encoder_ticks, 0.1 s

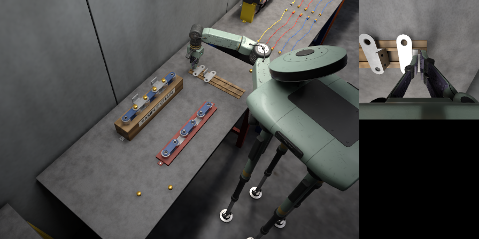R joints 47 100 -83 87 -80 98 -66, 783 -28 41, 0 0 -100, 95 30 0, 5. Torso joints 598. Base. Camera -203 782 1259, 47 -33 -81, -58 -82 0
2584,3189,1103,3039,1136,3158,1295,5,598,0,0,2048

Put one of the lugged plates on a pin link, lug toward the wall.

2584,3214,1125,3043,1160,3179,1307,0,598,0,0,2048
